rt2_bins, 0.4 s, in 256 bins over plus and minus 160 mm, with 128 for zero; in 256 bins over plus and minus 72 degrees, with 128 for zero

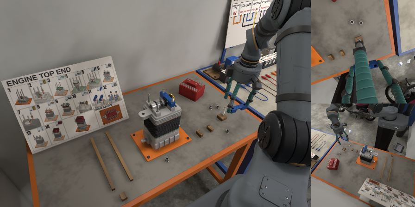R 439 -399 122, 1 -1 -100, 38 -93 1, 92. Base. Camera 36 242 684, 65 -39 -65, -50 -87 2

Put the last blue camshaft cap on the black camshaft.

0 140 191 169 128 129 163 89 128 128 128
